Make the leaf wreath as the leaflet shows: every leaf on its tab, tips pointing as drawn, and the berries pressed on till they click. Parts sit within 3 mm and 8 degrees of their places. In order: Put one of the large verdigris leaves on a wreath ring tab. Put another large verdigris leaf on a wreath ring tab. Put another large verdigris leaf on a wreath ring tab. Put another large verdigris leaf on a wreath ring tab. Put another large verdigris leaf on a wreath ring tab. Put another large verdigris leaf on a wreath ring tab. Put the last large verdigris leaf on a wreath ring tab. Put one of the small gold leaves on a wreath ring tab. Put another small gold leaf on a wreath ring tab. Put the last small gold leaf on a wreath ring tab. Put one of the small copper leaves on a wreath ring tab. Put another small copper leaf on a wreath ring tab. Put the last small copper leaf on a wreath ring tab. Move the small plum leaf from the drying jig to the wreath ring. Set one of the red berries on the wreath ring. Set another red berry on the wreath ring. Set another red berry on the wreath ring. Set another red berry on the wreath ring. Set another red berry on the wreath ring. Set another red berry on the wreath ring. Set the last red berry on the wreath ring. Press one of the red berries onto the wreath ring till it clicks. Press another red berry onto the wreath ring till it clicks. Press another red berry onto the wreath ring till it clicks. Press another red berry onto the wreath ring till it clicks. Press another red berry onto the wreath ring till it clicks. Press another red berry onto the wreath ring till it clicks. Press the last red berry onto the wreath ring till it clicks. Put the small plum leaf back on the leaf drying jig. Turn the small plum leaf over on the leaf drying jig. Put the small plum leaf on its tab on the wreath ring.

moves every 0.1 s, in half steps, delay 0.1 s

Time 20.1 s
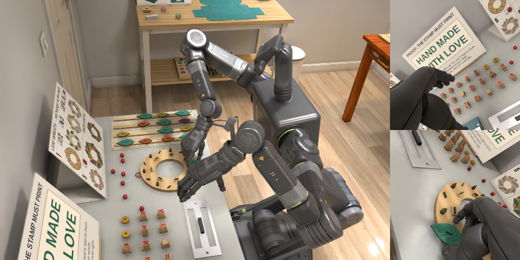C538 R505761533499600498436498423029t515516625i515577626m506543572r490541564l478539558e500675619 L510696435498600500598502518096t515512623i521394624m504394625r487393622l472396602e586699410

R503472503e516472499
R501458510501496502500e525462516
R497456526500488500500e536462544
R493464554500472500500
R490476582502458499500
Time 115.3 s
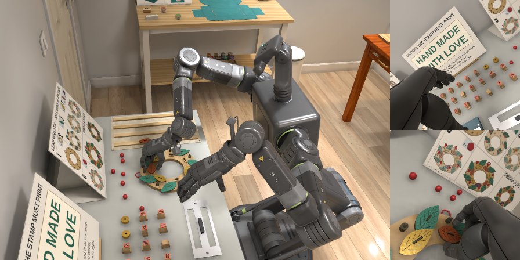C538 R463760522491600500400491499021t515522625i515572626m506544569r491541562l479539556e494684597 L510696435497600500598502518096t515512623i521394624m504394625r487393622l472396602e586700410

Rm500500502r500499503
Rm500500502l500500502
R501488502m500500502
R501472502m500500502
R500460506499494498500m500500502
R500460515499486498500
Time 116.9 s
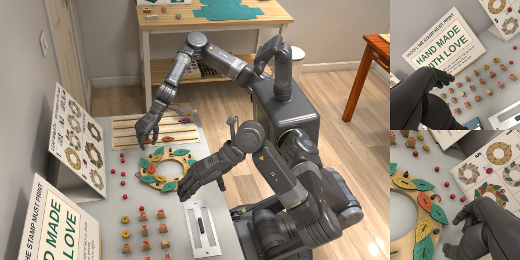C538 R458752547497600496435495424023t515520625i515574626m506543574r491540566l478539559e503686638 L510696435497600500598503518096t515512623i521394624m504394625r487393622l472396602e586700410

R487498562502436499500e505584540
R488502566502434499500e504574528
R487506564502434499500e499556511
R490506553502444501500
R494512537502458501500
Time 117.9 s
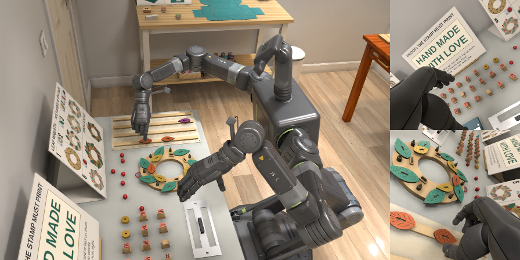C538 R453756567500600497502497400023t515520625i515574626m506543574r491540566l478539560e504706647 L510696435498600500598502518096t515512623i521394624m504394625r487393622l472396602e586700410

hold
hold
R502514499
R502530499
R502536499
R501528502
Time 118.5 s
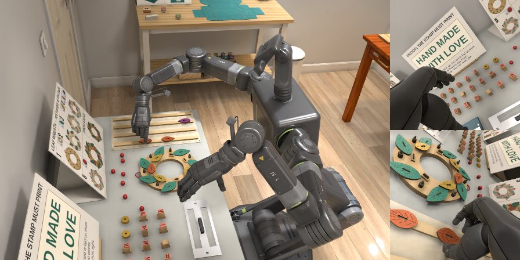C538 R453760567500600497503497400023t515520625i515574626m506543574r491540566l478539560e504708646 L510696435497600500598503518096t515512623i521394624m504394625r487393622l472396602e586700410

R501516502
hold
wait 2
Rt500506500i500493500
hold
Rt500505500i500493500
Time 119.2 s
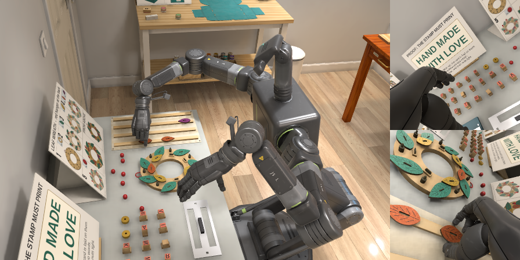C538 R453763567500600497503497400021t515522625i515572626m506543574r491540566l478539560e504710646 L510696435497600500598503518096t515512623i521394624m504394625r487393622l472396602e586700410

Rt500505500i500492500
Rt500504499i500494498m500500499l500500499
Rm500500497r499500498l501500498
R502488501i501496498r499500497l501500497
R502468501m500500497e500482500
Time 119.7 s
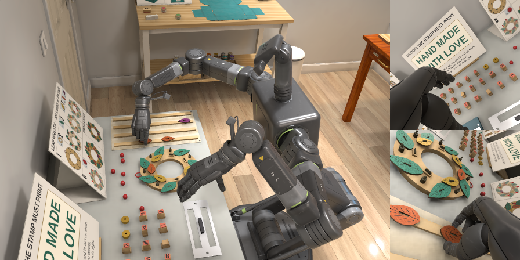C538 R453763567500600497503497400015t515525625i515566625m506543573r490540565l479539559e504710646 L510696435498600500598502518096t515512623i521394624m504394625r487393622l472396602e586700410

R507450494498498499500r500501498e499476498
R514444483
R528454461498496499500
R542468436498494501500
R556482411496492501500e480484466
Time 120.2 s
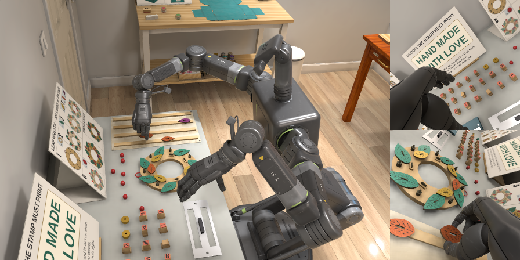C538 R456754563500600496504496400015t515525625i515566625m506543570r490541562l479539556e504705646 L510696435497600500598503518096t515512623i521394624m504394625r487393622l472396602e586700410

R564492398496490501500
R569496393498490499500
R570498390498490499500e470492438
R570498390496490499500e469490430
R570498390496490501500e472486425
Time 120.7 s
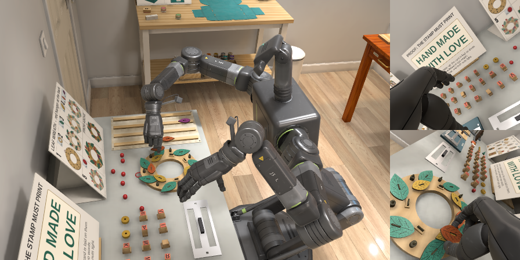C538 R471751539501600494512494401015t515525625i515566625m506543570r490541562l479539556e498702635 L510696435498600500598502518096t515512623i521394624m504394625r487393622l472396602e586700410

R568500395496490501500e476488424
R564504403496490501500e480492423
R551512423496492499500e485500434
R536518446e489510455
R521522471498498499500e493516475
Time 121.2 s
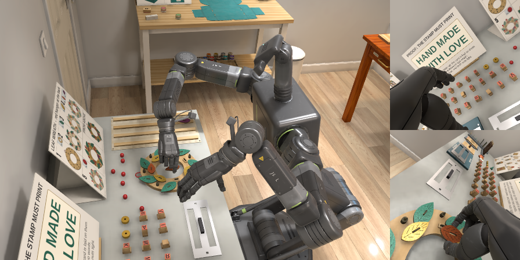C538 R487753513502600492520492402015t515525625i515566625m506543570r490541562l479539556e492700616 L510696435497600500598503518096t515512623i521394624m504394625r487393622l472396602e586699410

R511524488e496514487
R504518499
R501508504498500501500
hold
hold
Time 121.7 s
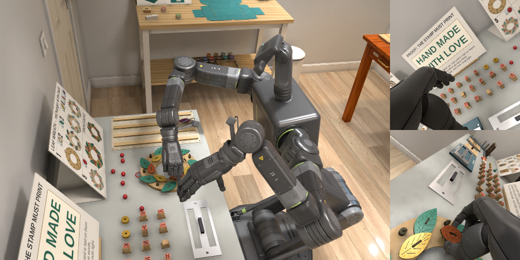C538 R489758509503600491521491403015t515525625i515566625m506543570r490541562l479539556e492702613 L510696435497600500598503518096t515512623i521394624m504394625r487393622l472396602e586700410

R501498502
hold
R501500502500498500500
R501504502501496502500
R502508501
R502510501500498500500
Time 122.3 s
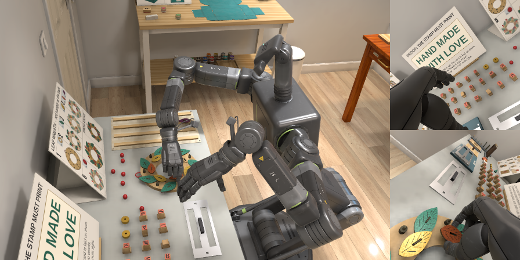C538 R489758509502600491523491403015t515525625i515566625m506543570r490541562l479539556e491703613 L510696435498600500598502518096t515512623i521394624m504394625r487393622l472396602e586700410

hold
hold
hold
Rt501503499i500498499m500500499l500500499
Rt500501500i500499500l500500499
Rt500499500i500501500m500500501l500500501
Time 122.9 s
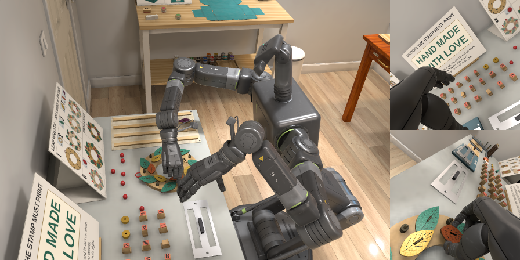C538 R489760509502600491523491403015t515525624i515567625m506543570r490541562l479539556e491704612 L510696435497600500598502518096t515512623i521394624m504394625r487393622l472396602e586700410

Rt500498500i500501500m500500501l500500501
Rt500498500i500502500
Rt500497500i500502500
Rt500497500i500505500m500500501r500500501l501500501
Rm500500502r500500502l501500502
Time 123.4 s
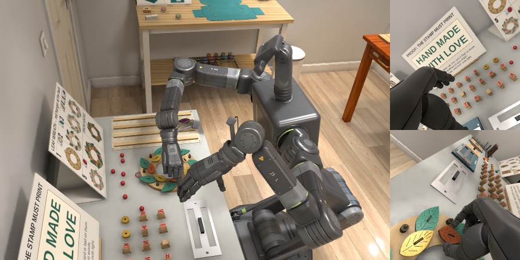C538 R489760509502600491523491403020t515521625i515570625m506543571r490541562l478539557e491704612 L510696435497600500598502518096t515512623i521394624m504394625r487393622l472396602e586700410

Rt500499500m500500502l500500502
Rm500500502r500500502l500500502
R501496504m500500502
R501480504
R501464504502500501500r500499501
R500460515502502501500
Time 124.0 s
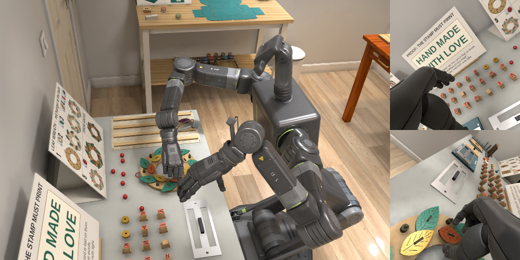C538 R489759509502600491523491403023t515520625i515573625m506543574r490541565l479539559e491704613 L510696435498600500598502518096t515512623i521394624m504394625r487393622l472396602e586700410

R497466532
R489476562502506499500e512482551
R483484586502508499500
R479492608502510501500
R477496617502510501500
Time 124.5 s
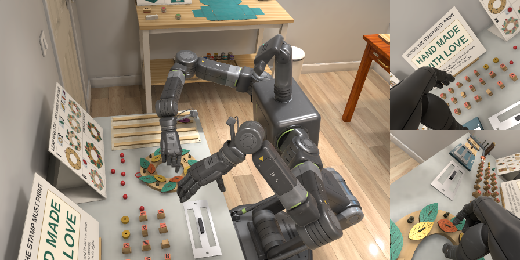C538 R487752519501600493520493402023t515520625i515573625m506543574r490540566l479539559e494699622 L510696435497600500598503518096t515512623i521394624m504394625r487393622l472396602e586700410

R477498621504512501500e542504596
R475498624504512499500e547504592
R477498621504512499500e552506587
R477500621502512499500e557510583
R478500612502510501500e556508571
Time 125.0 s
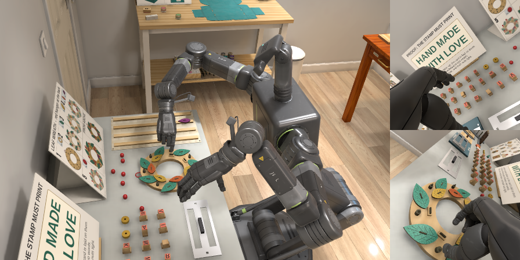C538 R481752549500600495510495401023t515520625i515573625m506543574r490540566l479539559e505701646 L510696435498600500598502519096t515512623i521394624m504394625r487393622l472396602e586700410

R482506603504508499500
R486512575504506499500
R491516548504504499500
R496518524
R500516508
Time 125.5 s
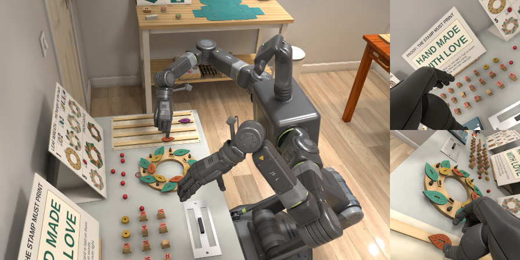C538 R476754570500600497503497400023t515520625i515573625m506543574r490540566l479539559e515704660 L510696435497600500598503518096t515512623i521394624m504394625r487393622l472396602e586700410

R501508502
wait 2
R502498501
hold
R502508501
R502522499
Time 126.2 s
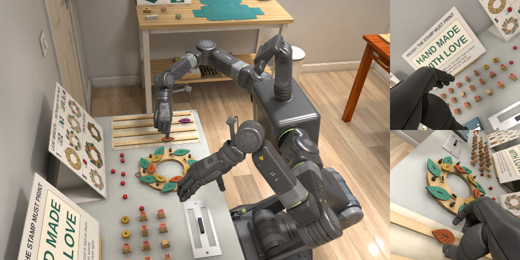C538 R476756571500600498503498400023t515520625i515573625m506543574r490540566l479539559e516705660 L510696435498600500598502518096t515512623i521394624m504394625r487393622l472396602e586700410

R502534499
R502532499
R502522501501502502500
R502510501
hold
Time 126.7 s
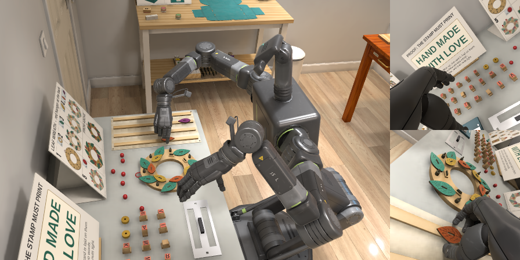C538 R476763571500600498503498400023t515520625i515573625m506543574r490540566l479539559e515707660 L510696435498600500598502518096t515512623i521394624m504394625r487393622l472396602e586700410

hold
hold
Rt500503500i500498500
Rt500506500i500495500
hold
Rt500505500i500495500
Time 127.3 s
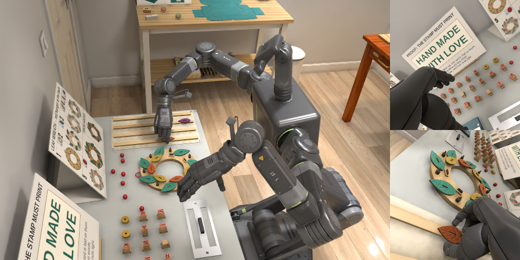C538 R476763571500600498502498400018t515524625i515570625m506543574r490540566l479539559e515707660 L510696435498600500598502518096t515512623i521394624m504394625r487393622l472396602e586700410

Rt500504500i500495500
Rt500501500i500499500
Rt500503499i500497499m500500499r500500499l500500499
Rm500500497r500500497l500500498
R502496499t500505499i500495499l501500497
R502478499m500500497r500501498e499484498
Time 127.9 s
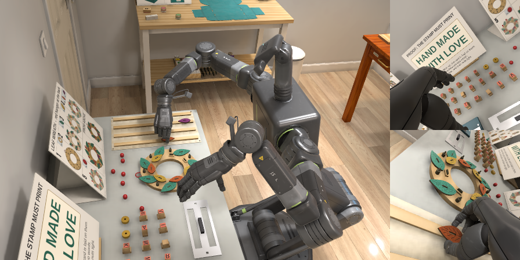C538 R476763571500600498502498400014t515526624i515568625m507543572r490540564l478539558e515707660 L510696435498600500598502518096t515512623i521394624m504394625r487393622l472396602e586700410

R501458498502500499500r500501498l500501498
R504446486504504501500m500500498
R510448468506508500500
R516460439506516500500
R519476415506524498500
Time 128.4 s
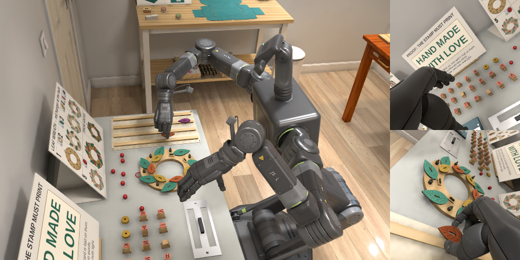C538 R477754567500600501499501400014t515526624i515568625m507543569r490541562l478540556e514702658 L510696435497600500598503518096t515512623i521394624m504394625r487393622l472396602e586700410

R522494402506526498500e451462433
R522504402504526501500e454458426
R518514424504522501500e463470436
R513518451504516499500
R508524477
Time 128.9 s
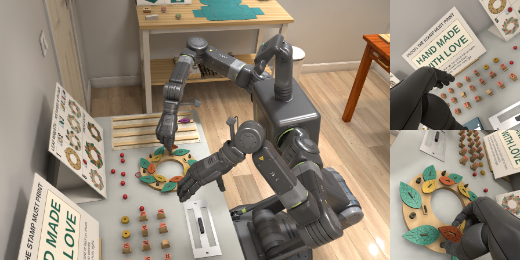C538 R481754546501600506479506402014t515526624i515568625m507543569r490541562l478540556e504693643 L510696434497600500598503518096t515512623i521394624m504394625r487393622l472396602e587699410

R502520493
R501514502
hold
hold
hold
R502500501500498500500
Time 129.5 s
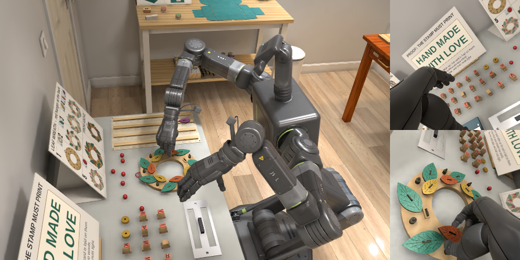C538 R482758544502600507477507403014t515526624i515568625m507543569r490541562l478540556e502695639 L510696435497600500598503518096t515512623i521394624m504394625r487393622l472396602e586700410

R503504503500496500500
R502508501
R502510501
R502506501500498500500
hold
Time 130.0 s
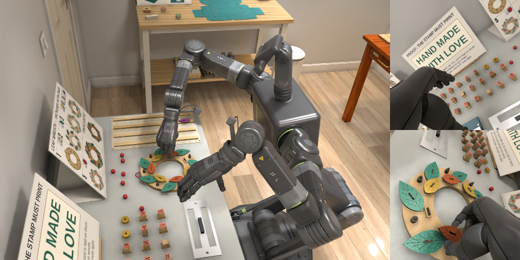C538 R482760544502600507479507403014t515526624i515568625m507543569r490541562l478540556e501695639 L510696435498600500598502518096t515512623i521394624m504394625r487393622l472396602e586700410

hold
hold
Rt500502500i501498500
Rt499500500i500499500
Rt500499500i500501500
Rt500498500i499502500
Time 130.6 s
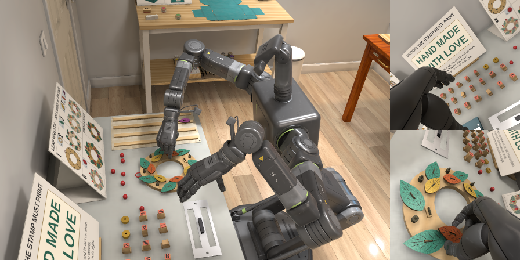C538 R482760544502600507479507402015t514525625i515568626m507543569r490541562l478540556e501696639 L510696435498600500598502518096t515512623i521394624m504394625r487393622l472396602e586700410

Rt501498500i500503500
Rt500497500i500503500
Rt500496500i500503500m500500502r500500502l500500502
Rm500500504l501499503
Rr500499503
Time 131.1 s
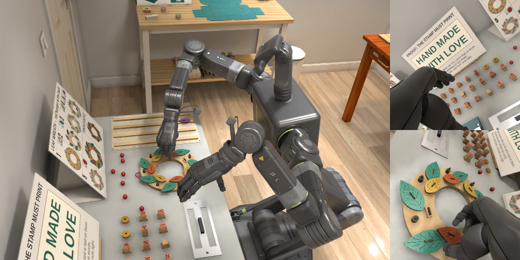C538 R482760544502600507479507402022t515521625i515573626m507543570r490541563l478540557e501696639 L510696435497600500598502518096t515512623i521394624m504394625r487393622l472396602e586700410

Rr500500502l500500501
Rm500500502r500500502l500500501
hold
R501490502
R501472502498500501500
R503460510496500501500
R507462523494498502500
